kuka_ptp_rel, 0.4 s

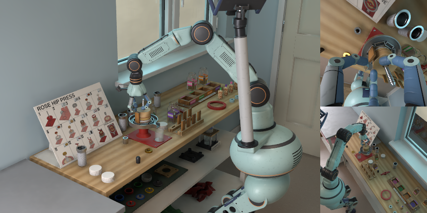R joints -30 30 84 -12 60 123, 475 251 165, 1 -10 -100, 4 -99 10, 29, tips 0 -22 132, 20 11 132, -20 12 133. Torso joints 240. Base. Camera -819 1816 1041, 55 -74 -39, -80 -60 1

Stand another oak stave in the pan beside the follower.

PTP_REL {A1 2.79, A2 -10.94, A3 10.27, A4 1.02, A5 -0.42, A6 -26.73}
GRIP(27.6)
SET_index({index_x -1.1, index_y -0.1, index_z 0.2})
SET_middle({middle_x 1.2, middle_y -1.1, middle_z -1.2})
